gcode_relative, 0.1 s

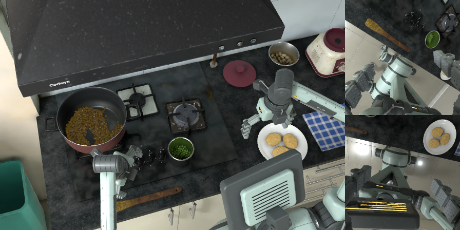R 331 -41 409, 0 0 -100, 0 -100 0, 116. L 349 376 309, 23 -25 -94, 73 -60 34, 116. Camera -206 439 1573, 49 -17 -86, -29 -96 2

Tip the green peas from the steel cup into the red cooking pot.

T2 G91 G1 X9.7 Y7.7 Z-21.8 A-4.5 B0.9 C6.3 S116.0
